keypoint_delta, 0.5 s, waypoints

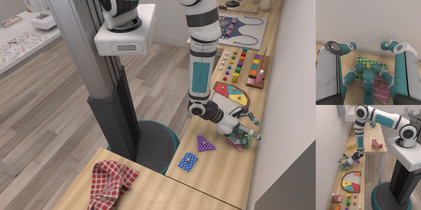R 309 687 447, 79 58 -20, -59 66 -45, 51, tips 0 -59 146, 57 -18 147, 12 16 146, 13 -17 93, -19 -7 147. Base. Camera 714, -6 73 68, 100 8 0

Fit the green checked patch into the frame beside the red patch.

R499502501498503498503497502i499500500m496495500r500500500l506502500 B500500500
